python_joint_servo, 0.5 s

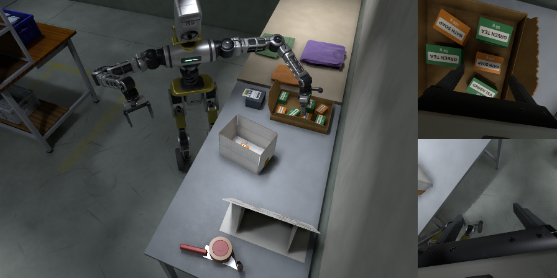R joints 68 78 -49 121 89 -90 21, 407 -321 307, 32 11 -94, 34 -94 0, 110. L joints 68 91 -93 73 89 -55 38, 336 669 103, 15 19 -97, 80 -60 0, 97. Torso joints 472. Base. Camera 1503 -121 1411, -63 9 -77, 19 98 -4
right.servo_j([1.178, 1.368, -0.851, 2.108, 1.549, -1.574, 0.362])
right.gripper.move(0.110)
left.servo_j([1.183, 1.588, -1.622, 1.271, 1.552, -0.954, 0.667])
left.gripper.move(0.097)
torso.move(0.472)
base.move(0.000, 0.000, 0.000)

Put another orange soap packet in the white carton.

right.servo_j([1.178, 1.369, -0.850, 2.109, 1.549, -1.574, 0.362])
left.servo_j([1.080, 1.453, -1.674, 1.080, 1.667, -0.814, 0.589])
